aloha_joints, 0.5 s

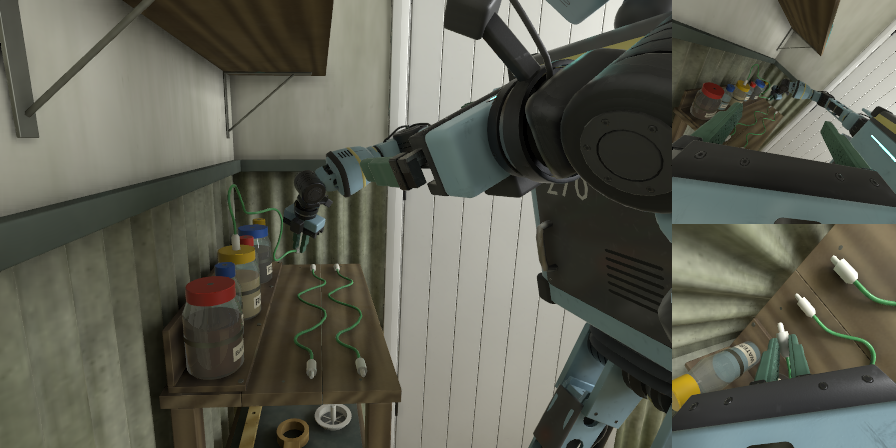R joints 88 68 -95 76 61 -68 -34, 488 -625 86, 12 -42 -90, -77 53 -35, 14. L joints 40 38 -4 123 -71 64 -8, 409 145 398, 18 -98 -7, -88 -19 43, 110. Torso joints 487. Base. Camera 548 502 399, -15 -97 -21, -99 15 0
[0.706, 0.657, -0.077, 2.152, -1.231, 1.123, -0.142, 1.00, 1.543, 1.187, -1.657, 1.321, 1.069, -1.180, -0.598, 0.13, 0.487, 0.000, 0.000, 0.000]

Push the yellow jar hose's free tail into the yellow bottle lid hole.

[0.706, 0.657, -0.078, 2.152, -1.231, 1.124, -0.142, 1.00, 1.554, 1.454, -1.487, 1.603, 1.056, -0.985, 0.005, 0.00, 0.487, 0.000, 0.000, 0.000]
